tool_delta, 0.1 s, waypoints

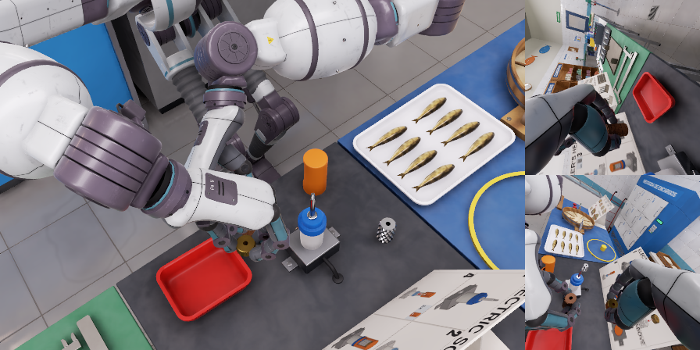R -64 632 345, 0 100 0, 100 0 2, 16, tips 21 39 153, 30 77 155, 5 74 154. L -75 713 438, 49 71 -50, 71 0 70, 22, tips 22 -36 153, 30 -79 154, 5 -78 154. Camera 890, -5 81 58, 100 6 0

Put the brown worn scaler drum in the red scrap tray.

R500500500500501500486t501511497i499491498m501496498 L539467515500500500486t501487497i500510497m500504499
